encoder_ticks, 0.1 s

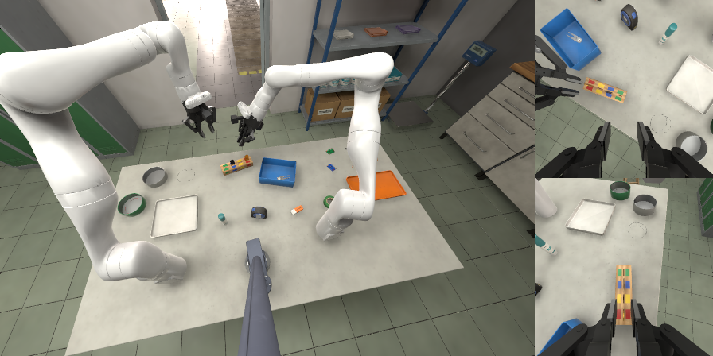R joints -24 60 -79 90 -144 -56 47, 507 -43 195, -9 54 -84, 99 17 0, 19. L joints 6 36 -35 66 11 88 114, 504 92 289, -15 -8 -99, -49 87 0, 36. Camera -94 -17 811, 51 -13 -85, -24 -97 0
1780,2735,1144,3077,413,1414,2585,19,2114,2461,1650,2797,2176,3044,3344,36

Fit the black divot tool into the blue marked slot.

done
